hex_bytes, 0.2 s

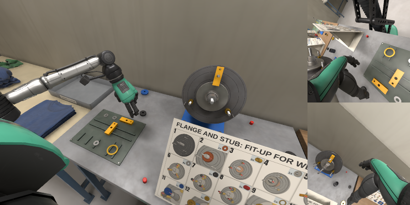R 336 -29 266, 0 100 0, 43 0 90, 96, tips 15 -12 123, 21 106 124, 4 106 125, -13 107 122, -28 104 102. L -128 403 440, -7 95 29, -69 -26 68, 87, tips 15 4 124, 24 -98 125, 6 -98 125, -10 -40 66, -21 -39 59. Base. Head 26 39. Camera 565, -1 65 76, 100 1 0

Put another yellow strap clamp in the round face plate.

8008008008008008000008008008008008008008008008008008008008008008009718E69888F18D06AA164800800800800800800800800800800800800800800800800800800800800
